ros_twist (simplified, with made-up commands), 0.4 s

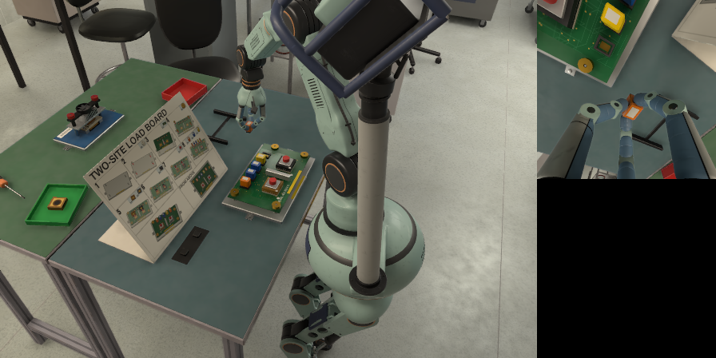R 322 -322 109, 1 3 -100, 98 -18 0, 17, tips 0 -6 145, 18 10 146, -20 11 146. Base. Camera 11 847 987, 15 -71 -68, -98 -22 1

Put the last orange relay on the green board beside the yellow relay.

twist: {linear: {x: -0.074, y: 0.056, z: -0.008}, angular: {x: 0.01, y: -0.06, z: 1.68}}
gripper: {position: 0.002}
thumb: {thumb_x: 0.000, thumb_y: 0.000, thumb_z: 0.000}
index: {index_x: 0.000, index_y: 0.000, index_z: 0.000}
middle: {middle_x: 0.000, middle_y: 0.000, middle_z: 0.000}
cmd_vel: {linear: {x: 0.000, y: 0.000}, angular: {z: 0.000}}
